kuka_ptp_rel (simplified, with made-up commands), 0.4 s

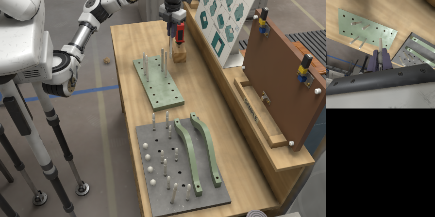R joints -62 111 70 83 71 113 114, 729 154 352, -1 1 -100, 62 -78 -2, 11. Torso joints 631. Camera 448 -966 1079, 15 68 -72, 98 -21 0

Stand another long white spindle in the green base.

PTP_REL {A1 -5.12, A2 -4.51, A3 7.97, A4 6.84, A5 2.61, A6 -10.10, A7 1.98}
GRIP(0.0)
